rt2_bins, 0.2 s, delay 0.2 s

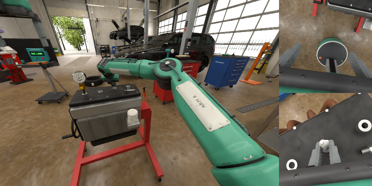R 845 -54 48, 54 -19 -82, -33 -94 0, 16. L 616 236 335, 0 0 -100, 0 -100 0, 110. Camera 144 -28 335, 84 -28 -47, -32 -95 0

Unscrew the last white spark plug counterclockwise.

0 128 126 128 129 127 189 255 128 128 128 128 128 128 0
